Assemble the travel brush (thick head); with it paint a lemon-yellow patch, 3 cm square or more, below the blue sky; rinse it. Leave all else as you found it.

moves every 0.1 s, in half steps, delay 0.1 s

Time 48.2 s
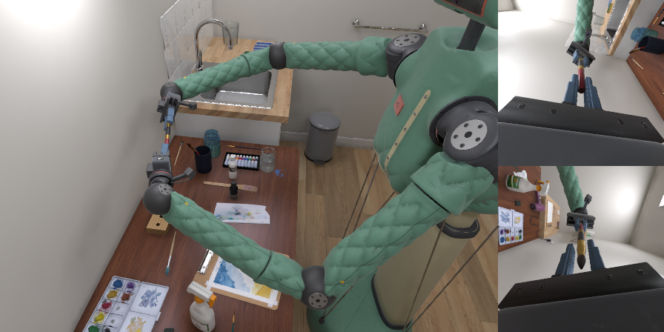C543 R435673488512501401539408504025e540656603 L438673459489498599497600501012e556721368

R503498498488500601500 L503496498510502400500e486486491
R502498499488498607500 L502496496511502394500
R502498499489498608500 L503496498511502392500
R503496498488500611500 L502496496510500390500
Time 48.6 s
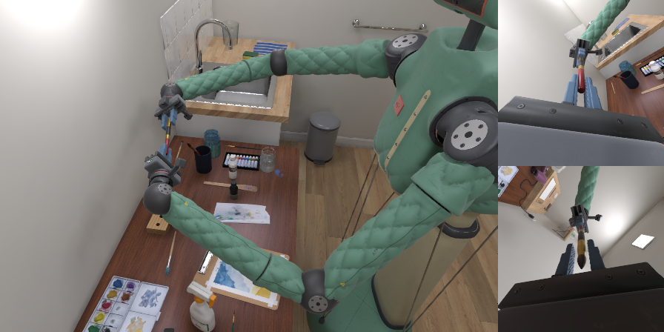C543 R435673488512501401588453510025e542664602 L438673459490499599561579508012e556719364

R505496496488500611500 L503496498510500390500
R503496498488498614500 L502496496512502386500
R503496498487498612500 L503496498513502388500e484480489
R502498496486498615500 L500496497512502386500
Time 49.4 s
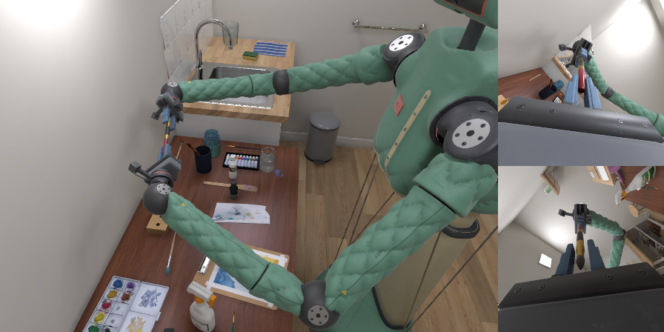C543 R435673488511502401533594505025e546684593 L438673459490498599569428506012e553711350

R502496496487498612500 L503496498510502387500e481472482
R503496498488498614500 L503498498512502386500
R503496498488500614500 L502496499512502386500
R503496498487500612500 L502496496510502387500
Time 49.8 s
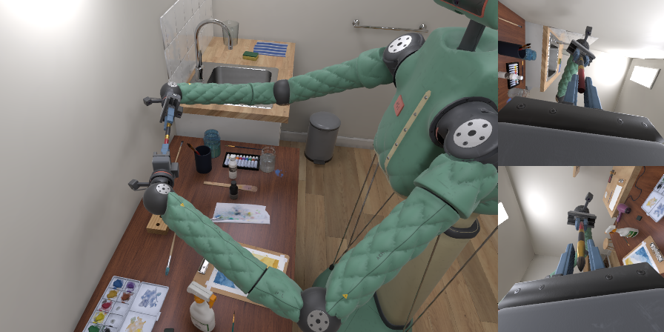C543 R435673488512501401451587495025e547692586 L438673459490498599492400497012e551704342

R503496498488498614500 L503494498510502387500
R503496498488498614500 L503496498510502387500
R502496499487498612500 L503496498510502387500
R503498498488498611500 L503496498510502390500
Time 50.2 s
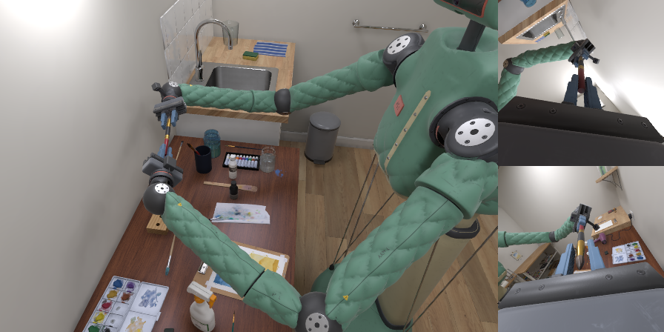C543 R435673488511502401402519489025e548700578 L438673459489498599419442490012e548695334

R502496499488498611500 L502498499510502390500
R502496499487498612500 L503496500510502387500e478460494
R503496500486498615500 L502496499512502386500
R504496499486498615500 L503496500512502386500
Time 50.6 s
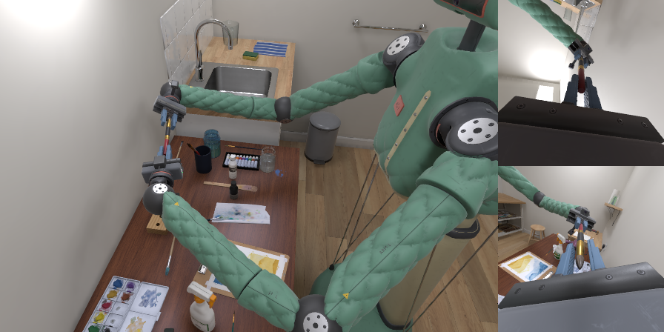C543 R435673488512501401421439490025e548705571 L438673459489499599403522490012e545684327

R504496499488498611500 L504498499510502390500
R503498500488500614500 L504496499510502387500
R503498500490500587475 L503496500508502414500
R503496500495500544500 L502496499503500458500
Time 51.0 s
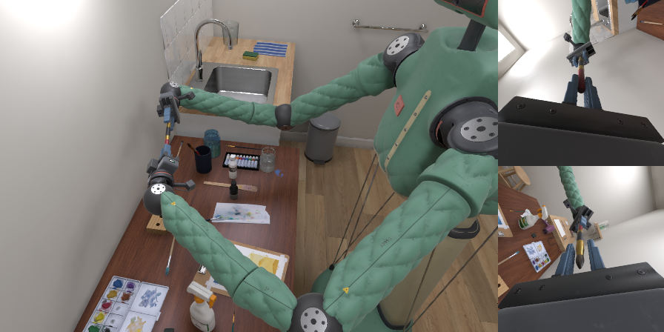C543 R435673488512501401495400498025e549710563 L438673459489498599453588496012e542672322

L503496500501500492500
R503496500
hold
hold
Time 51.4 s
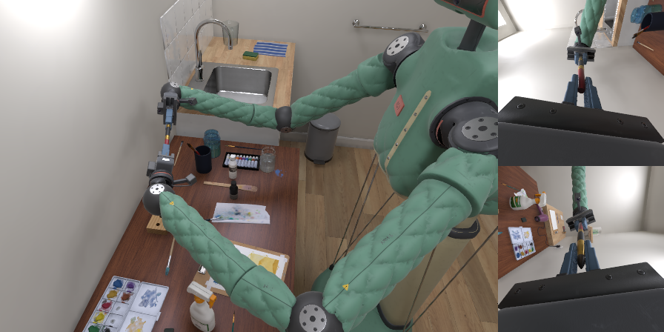C543 R435673488511501401514401500014e549710562 L438673458489499599471596498012e541669321

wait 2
R503496500505500454500 L502496503500500523500
R503496500510500410500 L502496503496500545500
R503498500511502394500 L502498503494500552500
R503498500511502394500 L504498502495500554500
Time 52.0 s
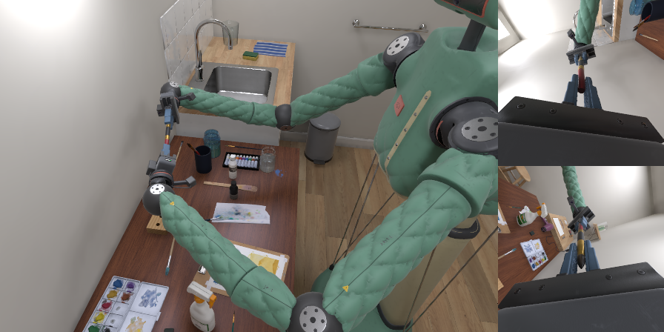C543 R435673488512502401480402496014e548709565 L438673458489498599455589497012e542672322

R503496500512502389500 L504496502496500555500
R502496499513500390500 L504496502495498554500
R502496499511500394500 L504496502494500552500e500536530
R503498498513502390500 L503498500495500554500
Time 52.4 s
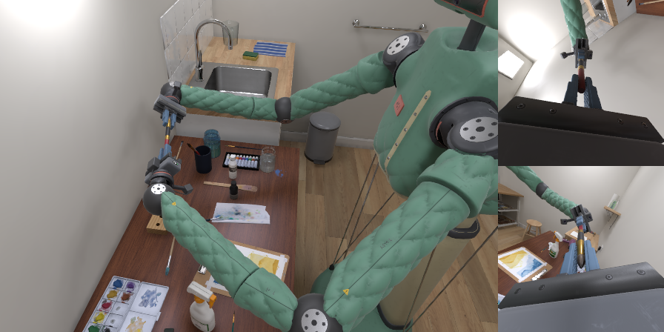C543 R435673488512501401410457489014e548703574 L438673459489499599421560492012e544679324

R504498499513502390500 L504498502495500554500
R504496499511502394500 L504496502495500554500
R503496500512502393500 L501496502495500554500
R502496499511500392500 L501498502496500551500
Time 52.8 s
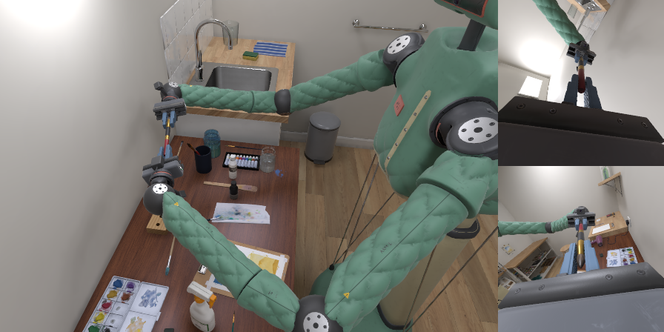C543 R435673488511501401408537490014e548697582 L438673459489499599403523490012e545685327

R502496499511500392500 L503496500496500551500
R503498498513500390500 L504498499495500554500
R503496498513500390500 L503496500495500554500
R503496498513502390500 L503496500495500554500
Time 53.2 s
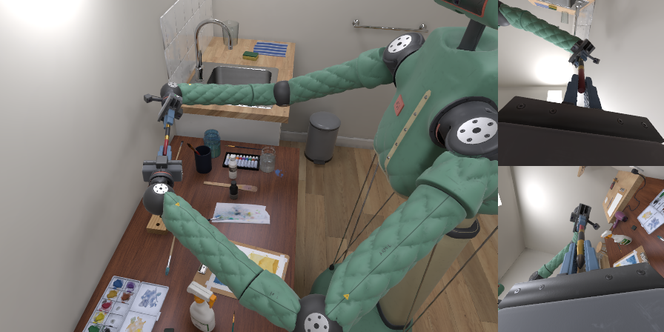C543 R435673488512501401465594497014e546689588 L438673459489499599402484489012e547690330

R503496498512502393500 L503496500495500554500
R504496499511500392500 L504496502495500554500
R503496498513500390500 L503496500495500554500
R503498498512500393500 L503498500496500551500
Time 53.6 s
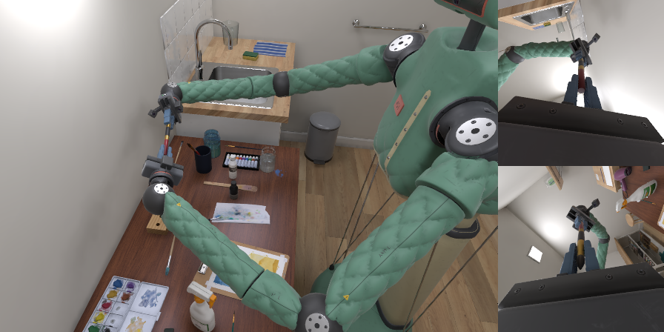C543 R435673488512500401536593505014e546683593 L438673459489499599414450490012e548693333

R503496498514502392500 L503496500497500552500
R503496498514502392500 L504496499495498554500
R503496498512500393500 L503496498495498554500e499528536
R502496496511500392500 L503498498495500554500
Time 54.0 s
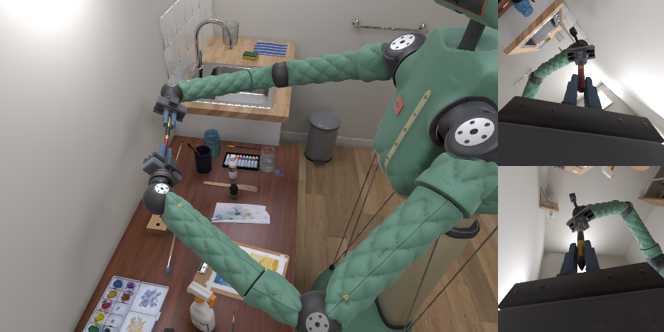C543 R435673488511501401592537511014e544674598 L438673459489498599440420492012e549698336

R500496497512500389500 L502496499494500555500
R503496498512500393500 L502498499494500552500
R506496498512498409500 L502498499494500545500
R505496496509498426500 L503496498496500535500
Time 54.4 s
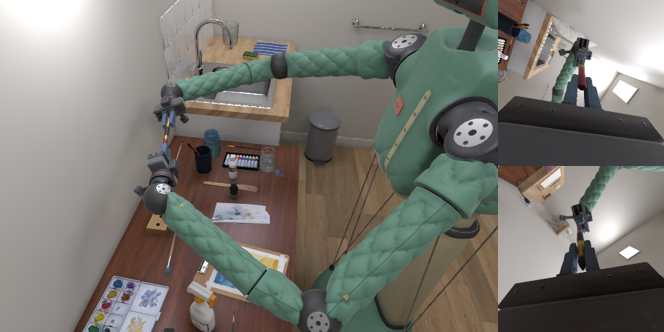C543 R435673488511501401590458509014e542665602 L438673459489498599475403496013e550703340

R503496498506498445500 L504496499498500527500
R503496498505500464500 L503498498497500520500
R502496496504500475500 L502498499498500514500
R502496496501500484500 L502496499499500508500
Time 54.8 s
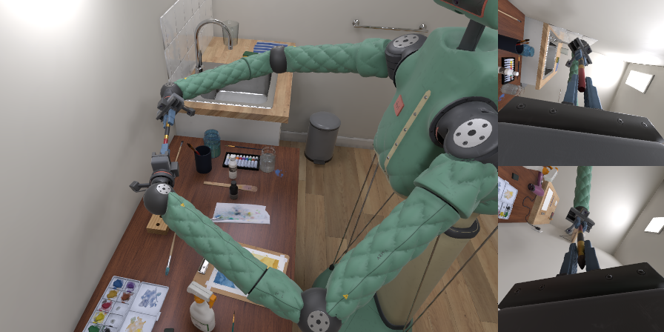C543 R435673488512501401564424507015e541659603 L438673459489498599496400498012e551705342

R503498498501500492500
hold
L503498498
hold
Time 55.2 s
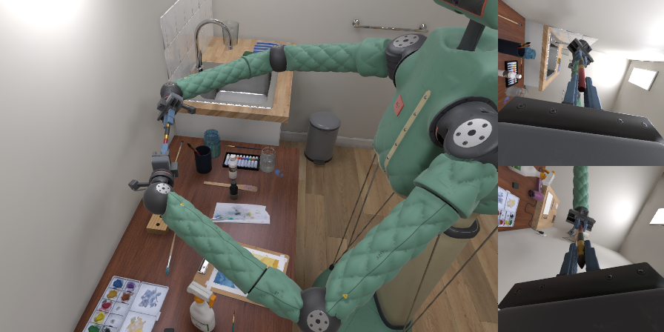C543 R435673488512501401558419506014e541658603 L438673459489499599500400499012e551705342

hold
hold
R504496495 L502496496
L501496494
R504496495
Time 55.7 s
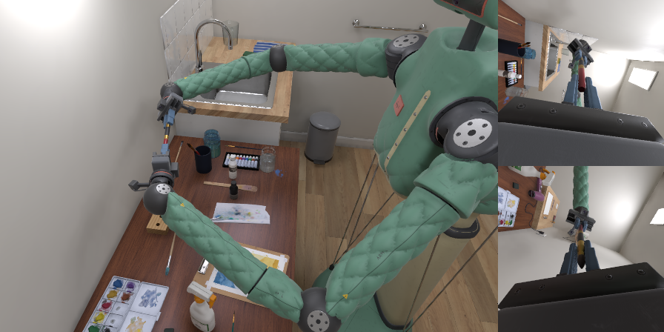C543 R435673488512501401558419506014e541658603 L438673459489499599500400498012e551705342

hold
hold
L503496498500500500515
hold
hold
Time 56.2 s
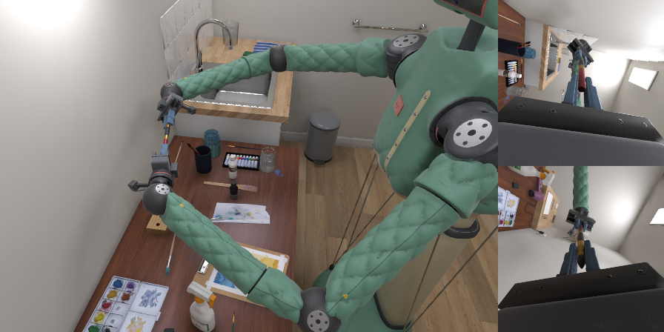C543 R435673488512501401558419506014e541659603 L438673459490499599500400499017e551705342

hold
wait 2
L503498498501494502500
L503496498501484502500
L500498497500472500500
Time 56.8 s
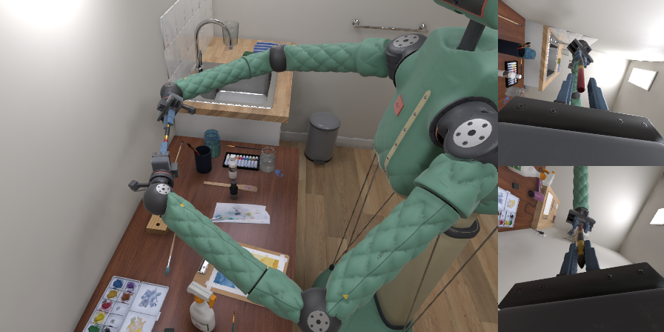C543 R435673488512501401558419506014e541658603 L438673459488498599500400498027e552705342

L499496498499460498500
L500496497499458498500
L502496496500466500500
L499496496500472500500e500484480
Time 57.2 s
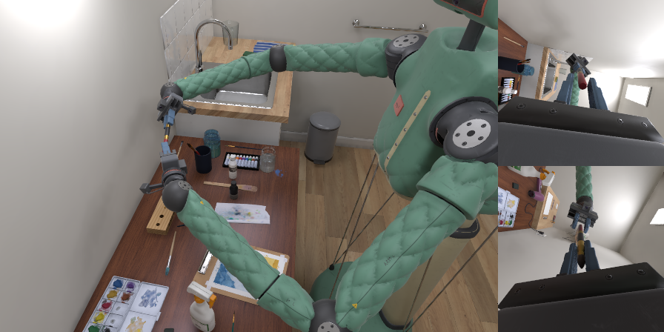C543 R435673488512502401558419506014e541658603 L438673459460499592500400499027e557703331

L498498497500474500500
L502496499500474500500
L506496498500480500500
L507494500501484502500
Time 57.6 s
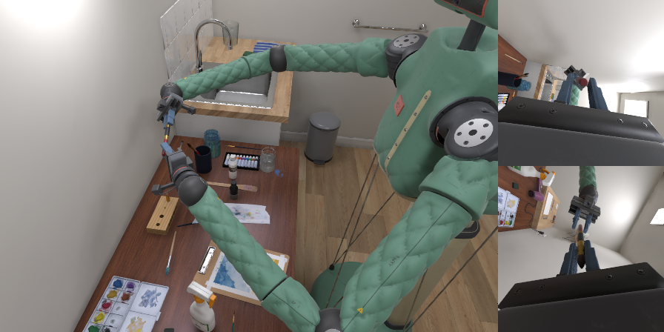C543 R435673488512501401558419506014e541658603 L437673458443499582501400499027e557696324

L505498504502482499500e522572559
L504494502500482500500
L502496499500482500500
L502496499500482500500e532580589
